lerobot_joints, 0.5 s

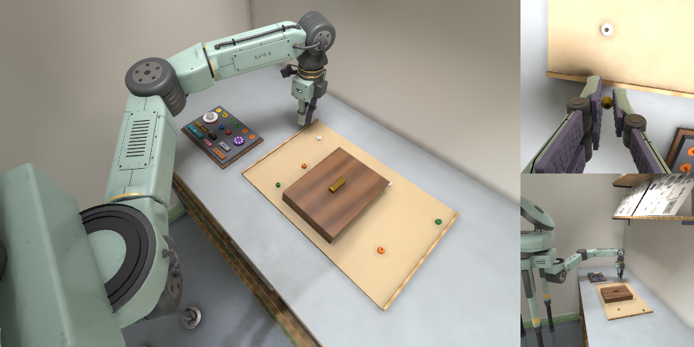R joints -64 99 86 83 -99 -95 56, 761 216 63, 0 0 -100, -97 -24 0, 10. Torso joints 593. Base. Camera 330 -181 587, 32 48 -81, 81 -59 -3
{"j1.pos": -64.4, "j2.pos": 99.1, "j3.pos": 85.9, "j4.pos": 83.3, "j5.pos": -98.7, "j6.pos": -94.8, "j7.pos": 56.5, "grip.pos": 9, "t1.pos": 593.4, "forward.pos": 0.0, "left.pos": 0.0, "turn_left.pos": 0.0}

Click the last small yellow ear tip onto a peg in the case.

{"j1.pos": -75.9, "j2.pos": 100.6, "j3.pos": 85.2, "j4.pos": 85.7, "j5.pos": -100.4, "j6.pos": -95.3, "j7.pos": 43.9, "grip.pos": 0, "t1.pos": 593.1, "forward.pos": 0.0, "left.pos": 0.0, "turn_left.pos": 0.0}
